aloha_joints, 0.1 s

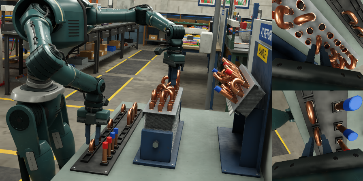R joints 53 59 -100 127 -132 70 -13, 267 -219 39, 0 0 -100, 100 0 0, 23. L joints 96 21 -105 80 -83 79 -92, 520 82 231, 1 1 -100, -50 87 0, 15. Torso joints 484. Base. Camera 626 -1542 536, -15 97 -21, 98 17 6
[1.680, 0.361, -1.824, 1.402, -1.442, 1.380, -1.605, 0.14, 0.932, 1.038, -1.746, 2.215, -2.308, 1.230, -0.231, 0.21, 0.484, 0.000, 0.000, 0.000]

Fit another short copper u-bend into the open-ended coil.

[1.676, 0.360, -1.826, 1.400, -1.444, 1.377, -1.605, 0.00, 0.933, 1.038, -1.745, 2.212, -2.306, 1.229, -0.233, 0.21, 0.484, 0.000, 0.000, 0.000]
